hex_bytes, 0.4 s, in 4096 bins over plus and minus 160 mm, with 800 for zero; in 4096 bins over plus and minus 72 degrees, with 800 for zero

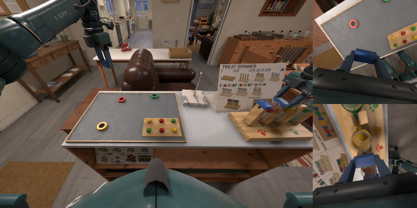R 582 312 363, -5 100 2, 2 2 -100, 50. L -229 184 479, 2 100 1, 78 -1 -62, 50. Base. Camera 1349, 0 67 74, 100 0 0

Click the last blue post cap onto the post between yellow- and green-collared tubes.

8378298227E58347FEA1F800800800800800800A1E800800800
